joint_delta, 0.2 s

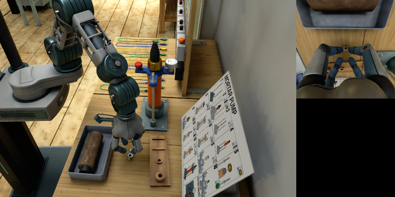R joints -20 69 32 104 0 45 -89, 470 -243 70, -1 0 -100, 77 63 0, 30, tips 0 -25 158, 25 0 157, 0 24 157, -24 0 157. Torso joints 575. Base. Camera 542 -793 794, 0 74 -67, 100 -1 -1

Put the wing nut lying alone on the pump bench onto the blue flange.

R503498543507497449495501t500500499i500500500m500500500r500500500 B500500500
